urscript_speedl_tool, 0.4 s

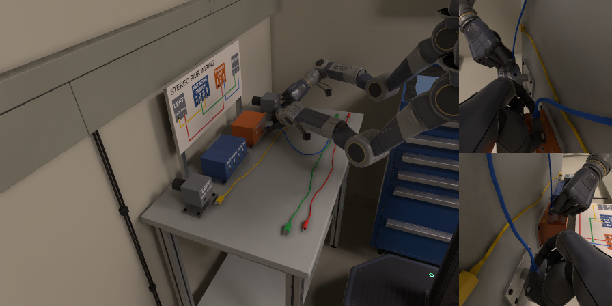R 184 691 1373, -68 66 32, -42 0 -91, 2, tips 18 34 107, 19 57 109, 6 45 63, -10 43 56, -22 42 51. L 105 701 1204, -67 65 36, -47 0 -88, 2, tips 18 -34 106, 19 -57 108, 6 -46 62, -11 -44 55, -22 -42 50. Base. Camera 736, -5 56 83, 100 9 0

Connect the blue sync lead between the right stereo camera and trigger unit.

speedl(in_tool([0.000, -0.001, -0.001, 0.00, 0.00, 0.00]), a=5) # right
rq_move(255) # right
set_thumb([0.000, 0.000, 0.000]) # right
set_index([0.000, 0.000, 0.000]) # right
set_middle([0.000, 0.000, 0.000]) # right
set_ring([0.000, 0.000, 0.000]) # right
set_little([0.000, 0.000, 0.000]) # right
speedl(in_tool([-0.008, 0.002, 0.012, 0.00, 0.00, 0.00]), a=5) # left
rq_move(255) # left
set_thumb([0.000, 0.000, 0.000]) # left
set_index([0.000, 0.000, 0.000]) # left
set_middle([0.000, 0.000, 0.000]) # left
set_ring([0.000, 0.000, 0.000]) # left
set_little([0.000, 0.000, 0.000]) # left
set_base([0.000, 0.000, 0.000])
